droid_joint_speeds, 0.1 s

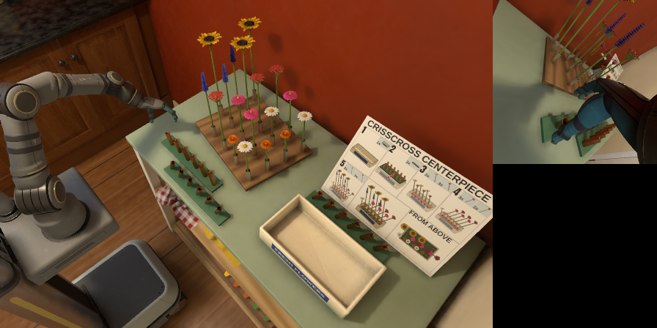R joints -57 27 -35 103 -42 49 97, 514 99 105, 7 -17 -98, 71 -68 17, 80, tips 13 -7 104, 18 86 105, 3 85 105. Torso joints 540. Base. Camera 167 -746 1017, 39 43 -81, 74 -67 -1

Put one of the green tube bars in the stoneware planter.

[0.00, -0.03, -0.01, 0.03, -0.01, -0.02, 0.00, 0.01, 0.000, 0.000, 0.000, 0.000, 0.000, 0.000, 0.000, 0.000, 0.000, 0.000, 0.029, 0.122, 0.00]
